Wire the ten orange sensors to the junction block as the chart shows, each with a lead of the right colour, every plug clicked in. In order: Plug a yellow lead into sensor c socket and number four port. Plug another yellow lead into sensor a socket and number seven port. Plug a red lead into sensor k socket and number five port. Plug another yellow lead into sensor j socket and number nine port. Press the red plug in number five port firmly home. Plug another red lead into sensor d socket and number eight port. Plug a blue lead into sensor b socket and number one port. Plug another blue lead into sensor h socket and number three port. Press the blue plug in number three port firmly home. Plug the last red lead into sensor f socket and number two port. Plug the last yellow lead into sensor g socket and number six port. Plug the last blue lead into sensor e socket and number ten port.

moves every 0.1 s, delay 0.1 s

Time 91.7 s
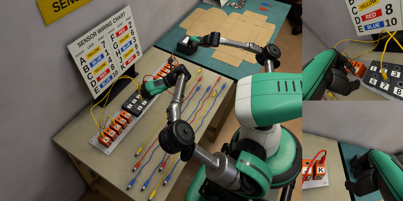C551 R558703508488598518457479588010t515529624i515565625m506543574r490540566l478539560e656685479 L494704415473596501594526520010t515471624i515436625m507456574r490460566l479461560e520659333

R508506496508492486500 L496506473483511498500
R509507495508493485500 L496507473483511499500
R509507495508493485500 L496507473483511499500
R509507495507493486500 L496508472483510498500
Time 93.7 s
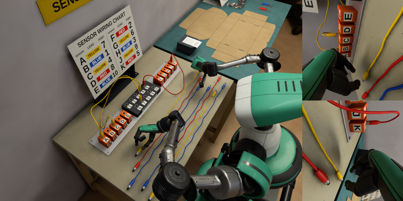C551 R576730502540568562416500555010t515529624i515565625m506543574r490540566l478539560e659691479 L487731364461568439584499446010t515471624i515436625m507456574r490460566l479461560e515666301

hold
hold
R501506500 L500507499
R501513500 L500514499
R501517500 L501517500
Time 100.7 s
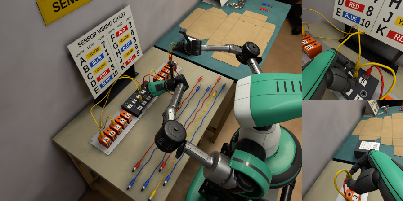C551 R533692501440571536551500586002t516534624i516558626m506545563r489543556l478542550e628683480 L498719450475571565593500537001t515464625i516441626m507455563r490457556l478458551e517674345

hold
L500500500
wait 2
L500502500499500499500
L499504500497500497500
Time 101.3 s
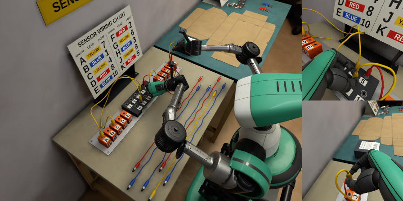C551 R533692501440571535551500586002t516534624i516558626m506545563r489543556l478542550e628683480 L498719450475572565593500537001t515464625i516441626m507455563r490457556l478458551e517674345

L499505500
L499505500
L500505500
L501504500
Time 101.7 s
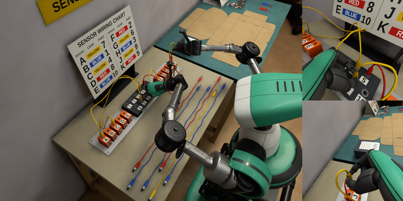C551 R533692501440571535551500586002t516534624i516558626m506545563r489543556l478542550e628683480 L497722450476574563593498537001t515464625i516441626m507455563r490457556l478458551e517675346

L501503500
L500502500
L500502500
L500503500
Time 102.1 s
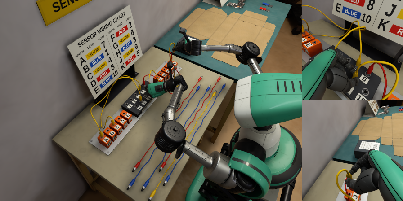C551 R533692501440571536551500586002t516534624i516558626m506545563r489543556l478542550e628683480 L498723450476574563593498537001t515464625i516441626m507455563r490457556l478458551e517676346

R500500500 L500504500
L500504500t502487495i502514496
L500505501t502484494i502516495
L499505501t501483494i502518494
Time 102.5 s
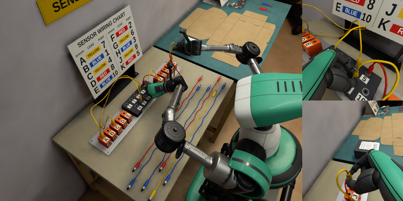C551 R533692501440571536551500586002t516534624i516558626m506545563r489543556l478542550e628683480 L498724450476574563593498537001t516463624i516440626m507455563r490457556l478458551e516677346

L500506501t501482493i503521492e498509501
L500506501t501480492i504523491e497513501
Lt501479491i504524490
hold
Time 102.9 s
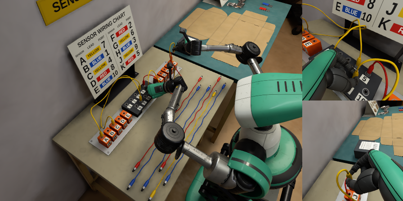C551 R533692501440571536551500586002t516534624i516558626m506545563r489543556l478542550e628682479 L497724450476573563593498537000t517463624i516441626m507455563r490457556l478458551e516679346

Lt500479492
hold
hold
hold
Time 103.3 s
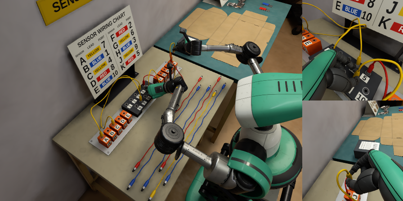C551 R534692501440571536551500586002t516534624i516558626m506545563r489543556l478542550e628683480 L498725450476574563593498537000t518463624i522441627m507455563r490457556l478458551e516680346

L500503499t500475489i498527487
L500504498t501471487i499531484
L500505498t502470486i501532483
L500507499
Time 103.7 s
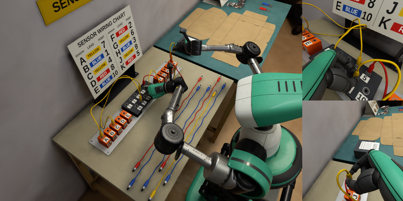C551 R533692501440571536551500586002t516534624i516558626m506545563r489543556l478542550e628683480 L498725449476573564593498537000t516462624i517441626m507455563r490457556l478458551e515680346

L500508500i505532484
L500509501
Rt500511496i501491497 L500509501
L501510501
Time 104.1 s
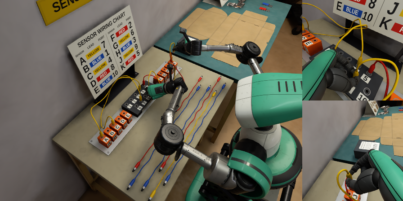C551 R534692501440571536551500586002t516534624i516558626m506545563r489543556l478542550e628683480 L498725449476573564593499537000t518463624i516441626m507455563r490457556l478458551e515680346

L501511501
L501512502
L500511502
L500511501
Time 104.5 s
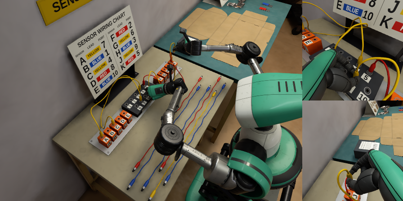C551 R534692501440571536551500586001t515535624i516558626m506545563r489543556l478542550e628683479 L498726449476573564593499537000t518463624i516441626m507455563r490457556l478458551e515681346

L500512501
L500513501
L500514501
L500515502
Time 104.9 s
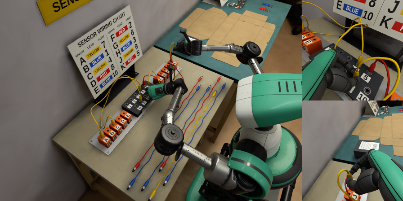C551 R534692500439571536551500586001t515535624i516558626m506545563r489543556l478542550e628683480 L498726449475573564593499537000t519463624i516441626m507455563r490457556l478458551e515681346

L500515502
L500516502
hold
L499515502
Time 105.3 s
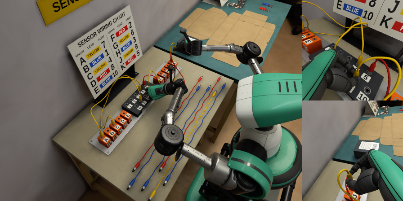C551 R534692500439571536551500586001t515535624i516558626m506545563r489543556l478542550e628683479 L498727449475572564593499537000t520463624i516441626m507455563r490457556l478458551e515681346

L499510502
L499505502
L499501502
L499499502
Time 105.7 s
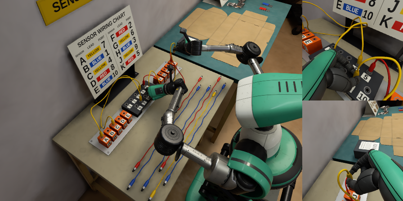C551 R534692501440571536551500586001t515535624i516558626m506545563r489543556l478542550e628683480 L498726449476573564593499537000t519463624i516441626m507455563r490457556l478458551e515681346

L499499502e502496502
hold
Rt502510497i502490497
hold
